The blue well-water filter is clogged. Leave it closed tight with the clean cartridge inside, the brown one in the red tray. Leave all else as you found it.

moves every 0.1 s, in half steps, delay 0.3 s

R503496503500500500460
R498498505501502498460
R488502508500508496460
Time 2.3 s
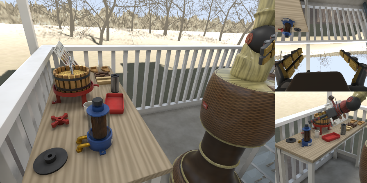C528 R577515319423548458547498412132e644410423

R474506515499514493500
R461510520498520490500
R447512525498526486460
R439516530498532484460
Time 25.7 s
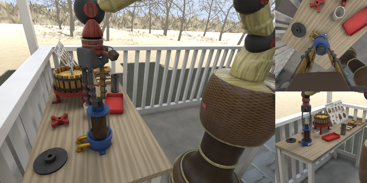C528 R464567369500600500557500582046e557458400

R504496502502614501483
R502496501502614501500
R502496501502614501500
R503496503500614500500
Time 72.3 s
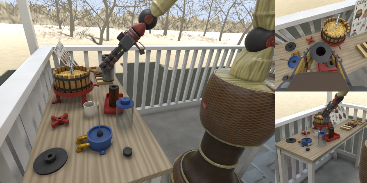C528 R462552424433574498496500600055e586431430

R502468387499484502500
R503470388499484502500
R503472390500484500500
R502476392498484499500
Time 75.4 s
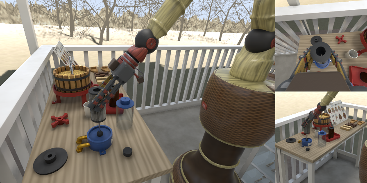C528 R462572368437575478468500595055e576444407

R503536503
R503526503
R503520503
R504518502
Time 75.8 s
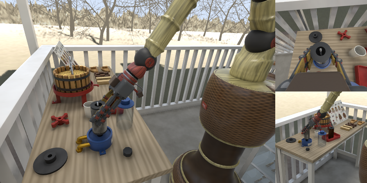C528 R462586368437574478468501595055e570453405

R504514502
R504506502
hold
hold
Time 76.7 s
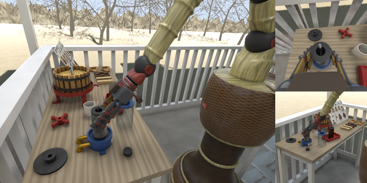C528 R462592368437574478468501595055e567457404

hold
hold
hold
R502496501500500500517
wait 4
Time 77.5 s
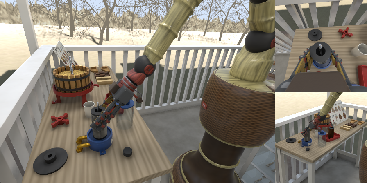C528 R462592368437575478468500595055e567457404

R503496503
hold
hold
hold
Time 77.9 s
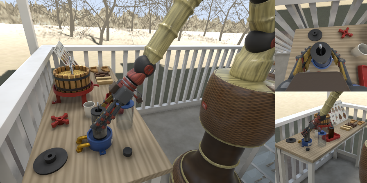C528 R462592368437574478468500595071e567457404

hold
R511488505500500500513
R520478509500500500540
R534460513499500502540
R547448518499500502540
R560442528500500500540
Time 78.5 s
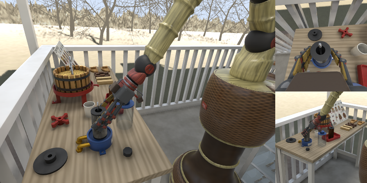C528 R463591369437575479468500595072e567456404

R569448541501502498534
R574462555501504498500
R577476564500506500500
R577488569500508500500
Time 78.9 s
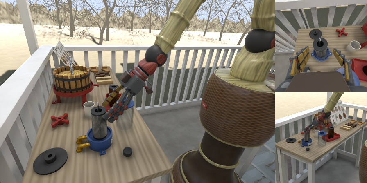C528 R473581373436574478468500595094e576447407

R576494571500508500500
R572500571501510498500
R568506569501510498500
R552512560503508499500
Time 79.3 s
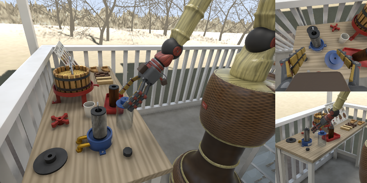C528 R489577386435574481472500596116e586438414

R537518549502508501500
R515520531
R501520513
R494510504
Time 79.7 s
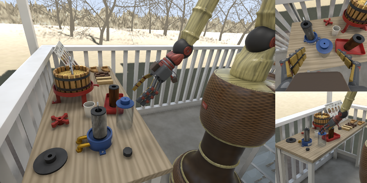C528 R501579399434574485478500598116e592434419

hold
hold
hold
hold
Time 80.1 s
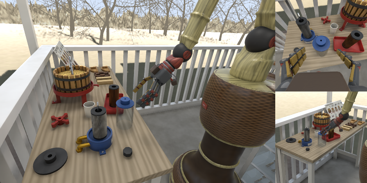C528 R501583401434574486480500598116e590436420

R493506501
R483518499
R473532497
R466540494
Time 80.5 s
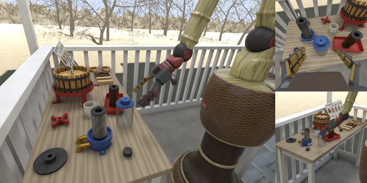C528 R502582401434574487480500598116e590436420

R459548493498502499500
R459548493498502499482
R465542495500500500500
R473530497
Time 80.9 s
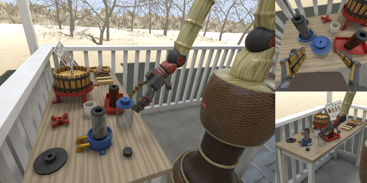C528 R495590400434574487480500598116e583442418

R481520498
R487514499
R494506499
hold
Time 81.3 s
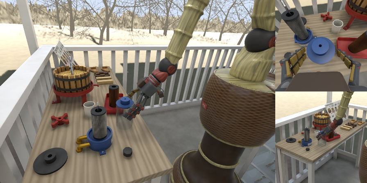C528 R487599399435575487480500598114e575451416

hold
R502496501500500500476
hold
hold
hold
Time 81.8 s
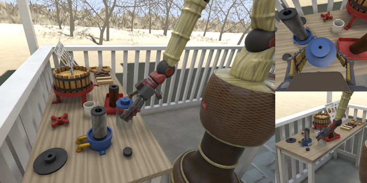C528 R486601398434574487480500598098e573454416

R503496503
hold
hold
hold
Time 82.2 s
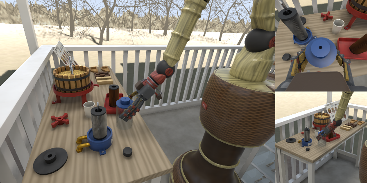C528 R486601398435574487480500598084e572454416

hold
hold
R502482501
R502464501
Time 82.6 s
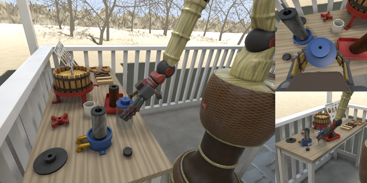C528 R486601398435574487480500598084e573454416

R500438500
R502422501
R501404503
R501394503
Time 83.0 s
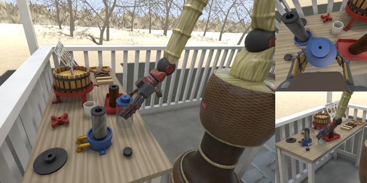C528 R486597398435575487480500598084e574451416

R499390502
R498390499
R492390492
R487392485500498500500
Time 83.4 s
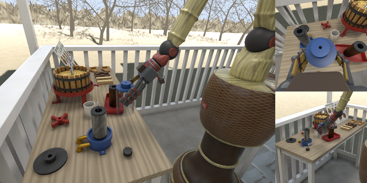C528 R486577399434574487480500598084e584439418

R477398472498496499500
R468406459498494499500
R453424442499492502500
R445444432499490502500
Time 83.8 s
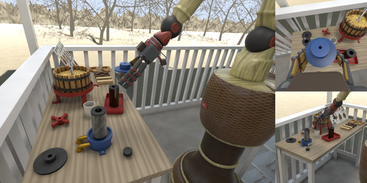C528 R484556396435575486479500598084e597427421

R440464423500490500500
R441472420499490502500
R449488427499492502500
R459500440499494502500
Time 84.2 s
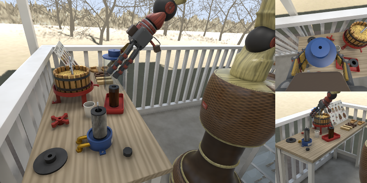C528 R474542384436575482474500596084e598425419

R475510463
R490514483
R502508496497498501500
hold
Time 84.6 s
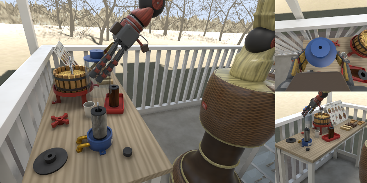C528 R463542370437575480469500595084e590429412

hold
hold
R501512503
R501528503499500502500
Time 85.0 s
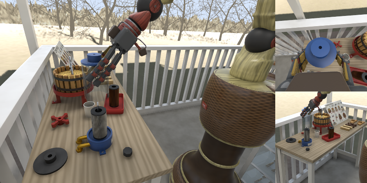C528 R462544368437575478468501595084e587431411

R501552503
R504568502
R505588502
R504594502
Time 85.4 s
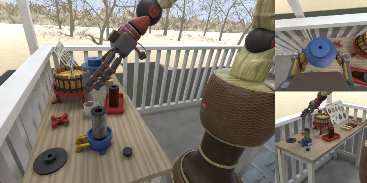C528 R462548368437574478468501595084e586433411

R505590504
R505574504
R505552504
R504530502
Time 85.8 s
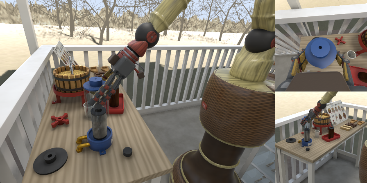C528 R462568368437574479468500595084e578441408

R504512502
R504500502502500501500
hold
hold
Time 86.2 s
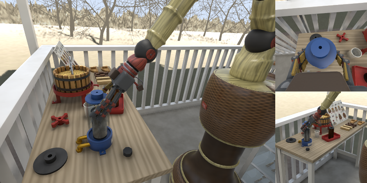C528 R462578368437574478468501595084e573449406

hold
R501496503
R501500503
R499504502
R501506503
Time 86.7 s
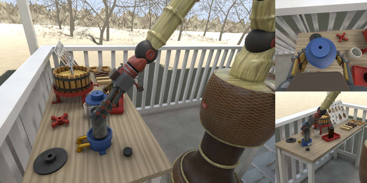C528 R462579368436574479468500595084e573449406

R501506503
R503506503
R504506502
R504506502
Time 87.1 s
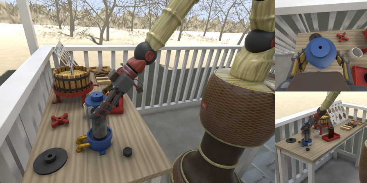C528 R461580368436574479468500595084e572450406

R502508501
R501506503
R503506503
R503504503
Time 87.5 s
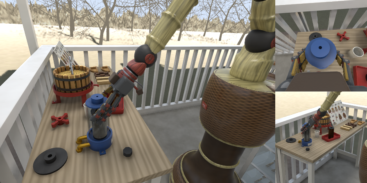C528 R462583368436574479468500595084e571452405

R504506502
R502506501
R502508501
R501506503
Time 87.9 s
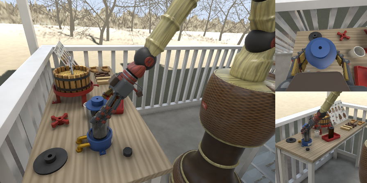C528 R462585369436574479468500595084e570453405

R503506503
R503504503
R504506502
R502506501
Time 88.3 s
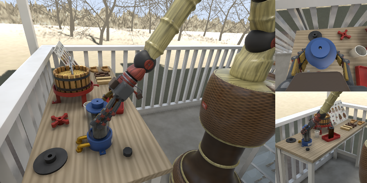C528 R462587368437574479468500595084e569455405

R504508502
R501508503
R501506503
hold
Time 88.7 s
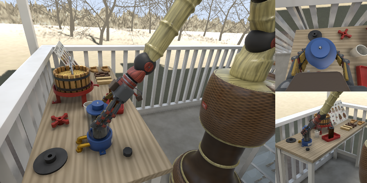C528 R462589368437574479468500595084e568456404

R503504503
hold
hold
R502496501
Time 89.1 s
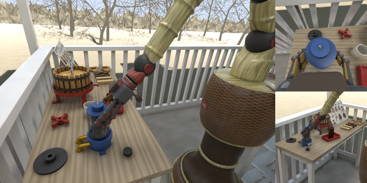C528 R462591368436574479468500595084e568457404

hold
hold
hold
R504494502
hold
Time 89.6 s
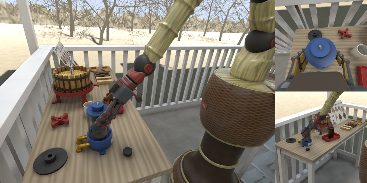C528 R462591368437574479468500595084e568457404

hold
hold
R501496503500500500515
hold
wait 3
